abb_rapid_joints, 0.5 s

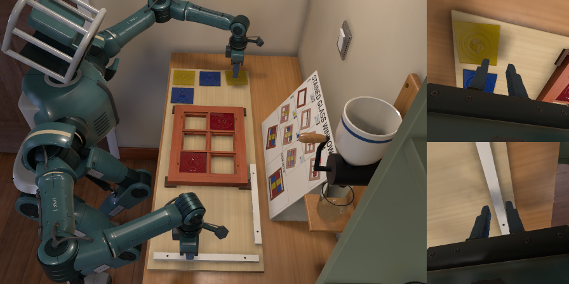R joints 112 76 -110 107 -85 89 -150, 410 -391 65, 0 0 -100, 0 -100 0, 28. L joints 108 48 -114 67 105 -85 15, 556 377 82, 0 -1 -100, -3 -100 1, 31. Torso joints 252. Base. Camera 438 -934 1118, 2 67 -74, 100 1 4
T_ROB_R: MoveAbsJ [111.6,75.7,-110.4,106.9,-84.8,88.9,-149.8], vmax, fine, tool0;
T_ROB_R: g_MoveTo 27.7;
T_ROB_L: MoveAbsJ [108.0,47.6,-113.7,67.4,105.4,-85.5,15.0], vmax, fine, tool0;
T_ROB_L: g_MoveTo 31.4;
Set_torso [252.3];
Set_base [0.0,0.0,0.0];

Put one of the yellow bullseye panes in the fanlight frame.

T_ROB_R: MoveAbsJ [111.7,75.7,-110.3,106.9,-84.8,89.0,-149.7], vmax, fine, tool0;
T_ROB_L: MoveAbsJ [104.9,47.7,-113.2,58.6,104.8,-85.1,8.2], vmax, fine, tool0;
